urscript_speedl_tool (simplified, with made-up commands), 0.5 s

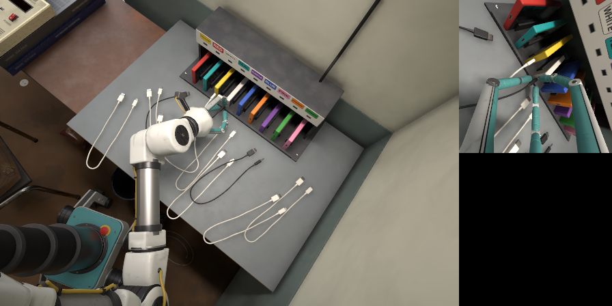R 41 800 406, 44 66 61, 90 -38 -24, 19, tips 0 -16 199, 14 8 199, -14 9 199. Base. Camera 841, 8 95 31, 100 -8 0

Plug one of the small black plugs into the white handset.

speedl(in_tool([-0.025, -0.012, -0.014, -0.30, 0.45, 0.04]), a=5)
rq_move(226)
set_thumb([0.000, 0.000, 0.000])
set_index([0.000, 0.000, 0.000])
set_middle([0.000, 0.000, 0.000])
set_base([0.000, 0.000, 0.000])
